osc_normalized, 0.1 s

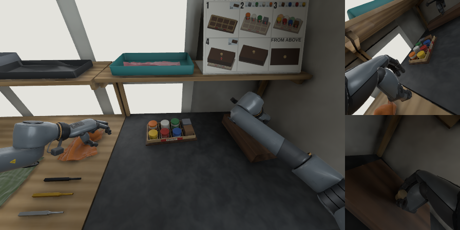R 644 -385 103, 3 -8 -100, 38 -92 9, 12, tips 17 29 123, 25 61 124, 6 55 124, -14 43 56. L 515 341 127, 26 -17 -95, -80 51 -31, 53, tips 17 -12 124, 27 -81 125, 6 -81 125, -13 -40 66. Base. Head 3 38. Camera 137 4 564, 79 4 -62, 5 -100 0

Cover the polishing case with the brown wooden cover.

[-0.023, 0.028, 0.010, 0.000, -0.001, 0.039, 1.00, 0.000, 0.000, 0.000, 0.000, 0.000, 0.000, 0.000, 0.000, 0.000, 0.000, 0.000, 0.000, 0.000, 0.000, 0.000, 0.000, 0.000, 0.000, -0.10, 0.000, 0.000, 0.000, 0.000, 0.000, 0.000, 0.000, 0.000, 0.000, 0.000, 0.000, 0.000, 0.000, 0.000, 0.000, 0.000, 0.000]
